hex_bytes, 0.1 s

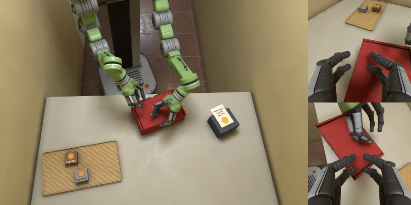R -17 1141 552, 48 83 -30, -23 -20 -95, 17, tips 19 -16 146, 18 16 146, -18 16 147, -18 -16 147. L 80 1176 475, -54 69 -48, -61 7 79, 45, tips 18 31 146, 18 -30 146, -18 -31 147, -18 29 147. Base. Camera 1288, 4 90 43, 100 -5 0

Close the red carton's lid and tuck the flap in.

8378748438908527A3DEC8008008008008008008008008008008008008267FF7C4800800800A918007E580080081B80180081E7F38007E67FE800800800
